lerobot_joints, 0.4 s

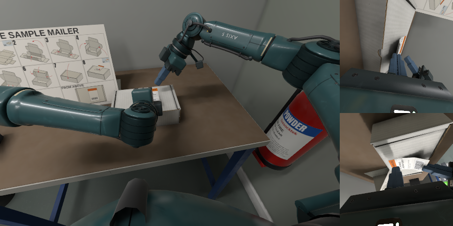R joints 93 31 -87 73 -63 71 -50, 564 -65 919, 2 57 -82, -100 2 -1, 0. L joints 91 16 -101 122 -156 93 15, 473 -18 904, 88 -12 -46, 47 -1 88, 0. Torso joints 275. Base. Head -11 45. Camera 109 -16 1206, 70 -14 -70, -20 -98 0
{"right_j1.pos": 92.5, "right_j2.pos": 30.7, "right_j3.pos": -86.7, "right_j4.pos": 73.0, "right_j5.pos": -63.5, "right_j6.pos": 71.1, "right_j7.pos": -49.9, "right_grip.pos": 0, "left_j1.pos": 90.9, "left_j2.pos": 16.2, "left_j3.pos": -100.9, "left_j4.pos": 121.9, "left_j5.pos": -156.2, "left_j6.pos": 92.8, "left_j7.pos": 15.3, "left_grip.pos": 0, "t1.pos": 275.4, "forward.pos": 0.0, "left.pos": 0.0, "turn_left.pos": 0.0, "pan.pos": -11.4, "tilt.pos": 44.7}

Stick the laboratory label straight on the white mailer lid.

{"right_j1.pos": 89.9, "right_j2.pos": 25.1, "right_j3.pos": -87.9, "right_j4.pos": 71.1, "right_j5.pos": -66.0, "right_j6.pos": 66.6, "right_j7.pos": -47.7, "right_grip.pos": 0, "left_j1.pos": 89.7, "left_j2.pos": 15.8, "left_j3.pos": -102.2, "left_j4.pos": 121.6, "left_j5.pos": -157.9, "left_j6.pos": 92.8, "left_j7.pos": 16.2, "left_grip.pos": 0, "t1.pos": 275.4, "forward.pos": -0.1, "left.pos": -0.1, "turn_left.pos": 0.0, "pan.pos": -11.5, "tilt.pos": 44.7}
